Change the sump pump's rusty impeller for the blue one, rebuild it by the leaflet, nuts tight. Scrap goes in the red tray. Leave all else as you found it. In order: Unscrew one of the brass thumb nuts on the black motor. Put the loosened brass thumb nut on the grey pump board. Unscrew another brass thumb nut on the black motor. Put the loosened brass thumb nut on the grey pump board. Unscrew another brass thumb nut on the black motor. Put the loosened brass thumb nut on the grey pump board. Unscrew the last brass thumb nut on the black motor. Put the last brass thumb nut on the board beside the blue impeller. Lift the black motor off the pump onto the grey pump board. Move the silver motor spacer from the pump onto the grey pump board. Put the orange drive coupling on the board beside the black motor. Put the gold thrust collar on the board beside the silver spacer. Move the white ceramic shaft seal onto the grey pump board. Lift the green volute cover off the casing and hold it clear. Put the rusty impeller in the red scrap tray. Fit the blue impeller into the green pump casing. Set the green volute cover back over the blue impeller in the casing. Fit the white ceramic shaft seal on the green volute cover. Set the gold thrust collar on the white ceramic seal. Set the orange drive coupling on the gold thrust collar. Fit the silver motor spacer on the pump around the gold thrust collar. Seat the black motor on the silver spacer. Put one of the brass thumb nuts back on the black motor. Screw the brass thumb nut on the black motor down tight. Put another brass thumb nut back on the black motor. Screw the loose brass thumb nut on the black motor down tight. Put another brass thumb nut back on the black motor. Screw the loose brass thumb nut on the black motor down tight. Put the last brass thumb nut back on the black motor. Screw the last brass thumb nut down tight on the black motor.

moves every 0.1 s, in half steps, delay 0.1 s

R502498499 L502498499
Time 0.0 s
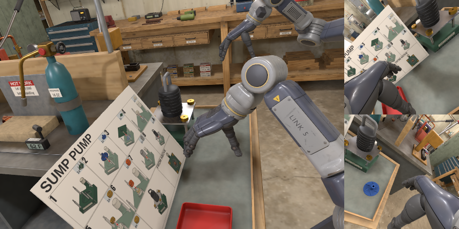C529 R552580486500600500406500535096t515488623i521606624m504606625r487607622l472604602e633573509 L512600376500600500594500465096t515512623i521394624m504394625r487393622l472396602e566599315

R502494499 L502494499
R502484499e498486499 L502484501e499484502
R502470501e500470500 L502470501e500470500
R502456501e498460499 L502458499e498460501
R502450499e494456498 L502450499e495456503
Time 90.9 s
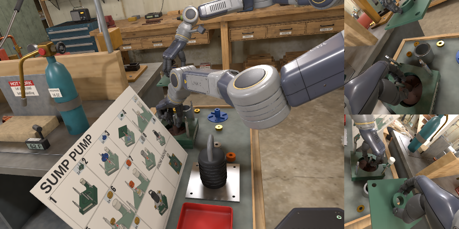C529 R491593500500600500415500447034t516521624i524571625m505570625r490543556l478541551e589532523 L485620446500600500560500420020t516469624i524435625m506434625r490460565l479461559e533556354

L503506497i500503501m500503501l500500501
Li500504501m500504501
Li500506500m500505500
Lt500496499i500503499m500502499
Lt501489497i499506497m500504497r500500498l500500498
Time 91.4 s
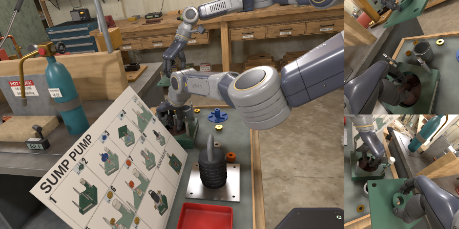C529 R491593500500600500415500447034t516521624i524571625m505570625r490543556l478541551e589532523 L485622446500600500560500420018t515472624i524440626m506438626r490460566l479461560e534556355

Lt502482495i498508496m500507496r500500497l501500497
Lt502482494i498510496m500509496r500500497
Lr500500497l501499497
Lr500500497
Rt503543482 L503492497r500500497l500500498
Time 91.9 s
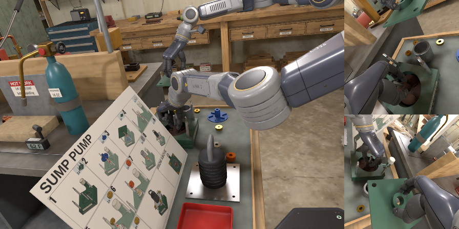C529 R491593500500600500415500447034t516521624i524571625m505570625r490543556l478541551e589532523 L485622446500600500560500420013t515468623i523440625m507439625r490460562l479460555e534557355

L503490497r500500497l500500498
L503488497
L503484497r500499497l500499498
L503472497
L503458497
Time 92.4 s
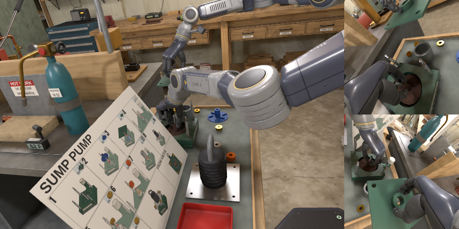C529 R491593500500600500415500447034t515521624i524571625m505570625r490543556l478541551e589532523 L485620446500600500560500420013t515468623i524440625m507439625r490459558l479459553e533556354

L505442497r500499499l500499499
L505430497e488466497
L503422497500502500500e488462497
L504422493r499499499e489464495
L507428481e490468483
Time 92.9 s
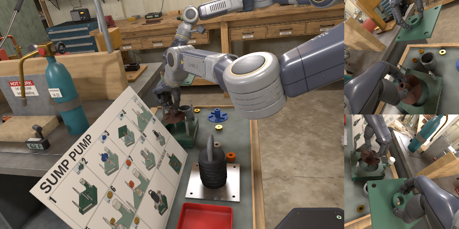C529 R491593500500600500415500447034t515521624i524571625m505570625r490543556l478541551e589532523 L485602446500600500559500420013t515468623i524440625m507439625r490458557l478458551e531549352

L508438463
L510454434
L513468410
L516476401e515502411
L516480399e521502412
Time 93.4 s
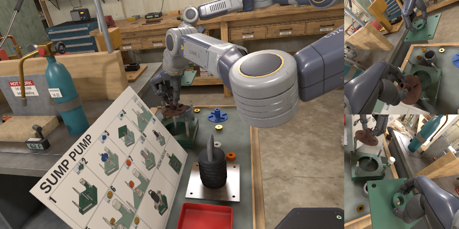C529 R491593500500600500415500447034t515521624i524571625m505570625r490543556l478541551e589532523 L487590430500600500559500420013t515468623i524440625m507439625r490458556l478458551e530544338

L516482399e526500416
L516482401e531502419
L516488401e536506423
L516498399e544512425
L516510399e551518429
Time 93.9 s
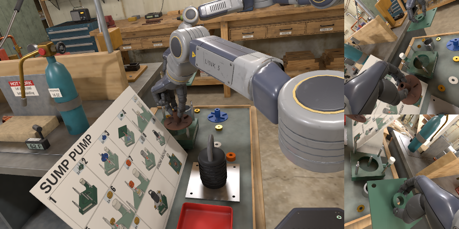C529 R491593500500600500415500447034t515521624i524571625m505570625r490543556l478541551e589532523 L491586400500600500559500420013t515468623i523440625m507439625r490458556l478458551e541545309

L516520401e555522437
L514534406e557526445
L515544411e559530454
L514548413e561532459
Rt503543482m500479491 L514550415e562530466
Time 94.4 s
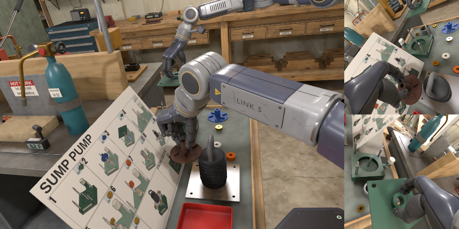C529 R491593500500600500415500447034t515521624i524571625m505570625r490543556l478541551e589532523 L494595378500600500559500419013t515468623i523440625m507439625r490458556l478458551e555551296

L514552415e563528470
L514552415e561526476
L513550416e557526483
L512548420e552522486
L511542430
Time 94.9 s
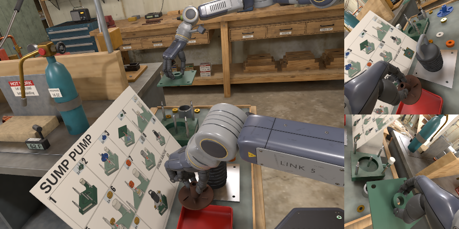C529 R491593500500600500415500447034t514521624i524571625m505570625r490543556l478541551e589532523 L497610355500600500559500420013t515468623i523440625m507439625r490458556l478458551e573560287

L509532444
L507516469
L503504488
hold
hold
hold
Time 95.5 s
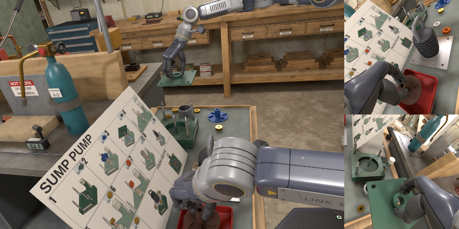C529 R491593500500600500415500447034t514521624i524571625m505570625r490543556l478541551e589532523 L499616345500600500559500419013t515468623i523440625m507439625r490458556l478458551e581563286

hold
L504498499
hold
L504498499
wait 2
L505518497
L507538496
L507538496
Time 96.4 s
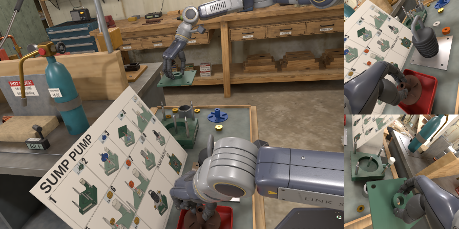C529 R491593500500600500415500447034t514521624i524571625m505570625r490543556l478541551e589532523 L499619345500600500559500419013t515468623i523440625m507439625r490458556l478458551e582565287

L507528498
L506518500e497504503
L504512499t501487496i499507498m499507497
L503506497t500496499i500502499m500502499
Lt500501500i500499500m500499500
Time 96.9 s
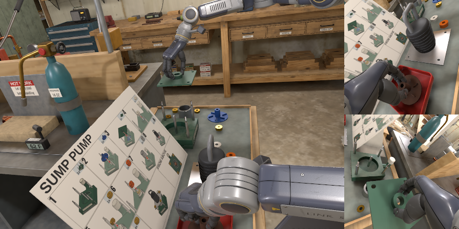C529 R491593500500600500415500447034t514521624i524571625m505570625r490543556l478541551e589532523 L500625345500600500559500420013t515468623i524440625m507439625r490458556l478458551e583567288

Lt500502500i500498500m500498500
Lt500503500i500497500m500497500
Lt500504500i500496500m500496500
L504494499t500506500i500492500m500493500r500500503l501502502
L508472502r500501504l501502503
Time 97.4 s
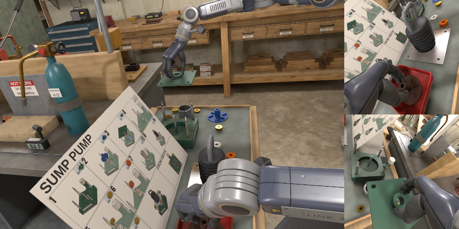C529 R491593500500600500415500447034t514521624i524571625m505570625r490543556l478541551e589532523 L500626345500600500559500420022t515472624i524436625m507435625r490458556l478458551e583567288

L517446507r500500505l500502506
L541442524r500500504
L564452539r500500503e523484484
L579464551r500500502l501500502e529490487
Rt506543482 L584474557r500500502l501500502e526500495
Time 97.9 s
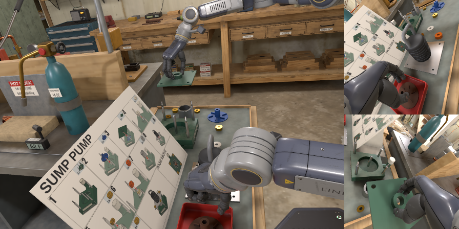C529 R491593500501600500415500447034t514521624i524571625m505570625r490543556l478541551e589532523 L508614350500600500559500420032t514477624i524430625m507429625r490458563l478461557e586564285

L579480566
L568484575r500501501
L553488586r500501501
L536494593
L520498599r500501501
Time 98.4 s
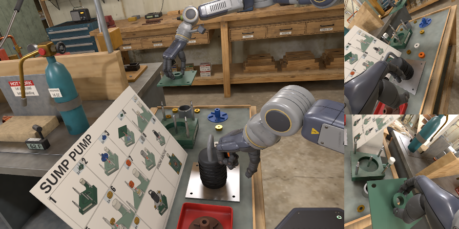C529 R492593500500600500415500447034t515521624i524571625m505570625r490543556l478541551e589532523 L527609370500600500559500420032t514477624i524430625m507429625r490459565l479461559e588567286

L508500602
L502502602
L500504602e422526578
L500504602e425518583
L502502602e432512587
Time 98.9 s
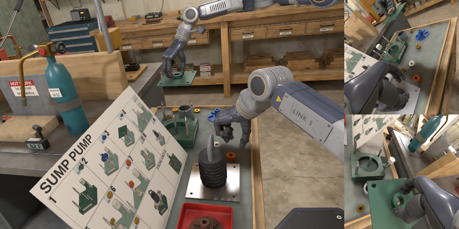C529 R491593500500600500415500447034t515521624i524571625m505570625r490543556l478541551e589532523 L529610399500600499559499420032t514477624i524430625m507429625r490460566l479461559e567577305

L503502601e439506591
L500502602e445500590
L500502602e449494592
L500502602e455486593
L501502600e463482593
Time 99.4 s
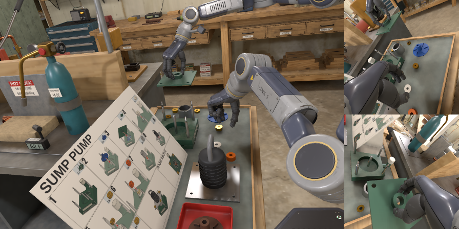C529 R491593500500600500415500447034t515521624i524571625m505570625r490543556l478541551e589532523 L528611430501600499559499420032t514477624i524430625m507429625r490460566l479461559e548577335

L501502600e469478595
L500502602e477476595
L500500602e485472598
Rt504543481m500478490 L499504599e494470596
L498510595e503472592
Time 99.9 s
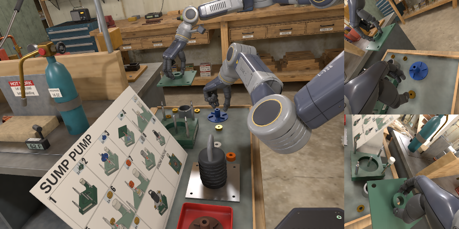C529 R491593500500600500415500447034t515521624i524571625m505570625r490543556l478541551e589532523 L528612459501600499559499420032t514477624i524430625m507429625r490460566l479461559e542570362

L498528572e511486570
L500542544e515500544
L499530516
L499508502
hold
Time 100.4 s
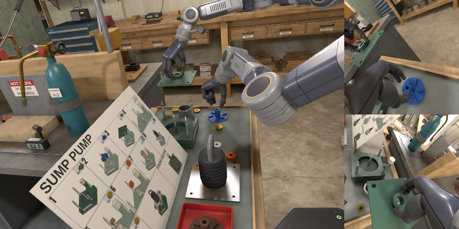C529 R491593500500600500415500447034t515521624i524571625m505570625r490543556l478541551e589532523 L527620474500600499559499420032t514477624i524430625m507429625r490460566l479461559e545568373

hold
hold
L503498497
L505506495t501497500i500504500m500504500
L508520494
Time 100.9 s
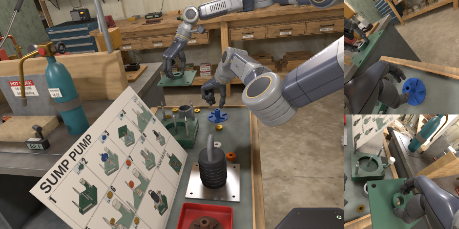C529 R491593500500600500415500447034t515521624i524571625m505570625r490543556l478541551e589532523 L527620474500600500559500419032t514477624i524430625m507430625r490460566l479461559e545569373

L507528496
L505524497t500498500
L503516497t500493499i499503499m500503499r500500498l500500498
L503508497t500498500i500504500m500504500r501500500l501500500
L503502497t500498501r500500501l500500501
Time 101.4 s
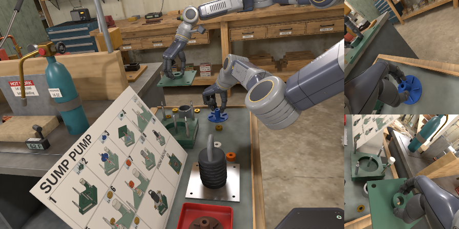C529 R491593500500600500415500447034t515521624i524571625m505570625r490543556l478541551e589532523 L528626473500600500559500420023t515472624i524434625m507434625r490460566l479461559e547571373

Rt503543482 Lt500499501i500503501m500503501r500500501l500500501
Lt500497500i500504500m500498500
Lt500496500i500505500m500498500
Lt500499500i500502500m500501500
Lt501494498i499503498m500505499r500500499l500500499
